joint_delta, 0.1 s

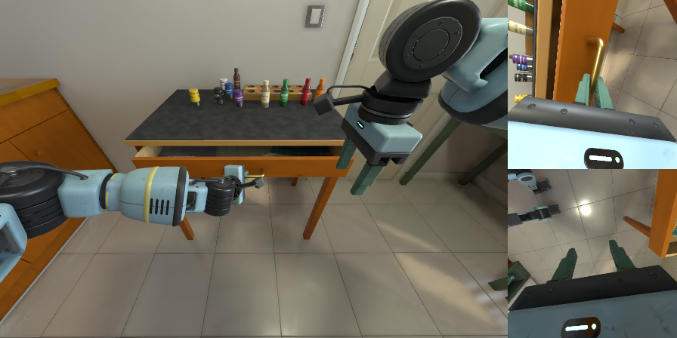R joints 143 42 -87 109 109 -101 -22, 471 -186 962, -1 0 -100, 100 1 -1, 60. L joints 119 24 -109 99 14 -55 13, 664 34 771, 84 -25 -49, -50 0 -86, 12. Torso joints 284. Base. Head 0 42. Camera 234 1 1191, 74 0 -67, 0 -100 0

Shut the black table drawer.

R499500500499500500499500 L498485504450510532484488 B500500500
